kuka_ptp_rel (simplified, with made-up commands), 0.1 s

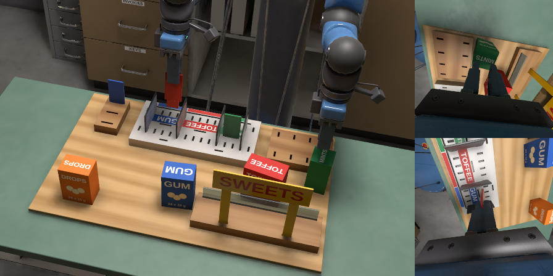R joints -23 17 106 0 -114 96, 503 -34 196, 14 6 -99, 95 28 15, 3. L joints 18 10 108 0 -114 -91, 472 340 157, 7 2 -100, 96 28 7, 20. Torso joints 830. Base. Camera 1454 537 1078, -64 -32 -70, -49 87 5

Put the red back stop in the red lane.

R: PTP_REL {A1 -2.46, A2 0.40, A3 -1.41, A4 0.04, A5 0.27, A6 2.39}
R: GRIP(0.0)
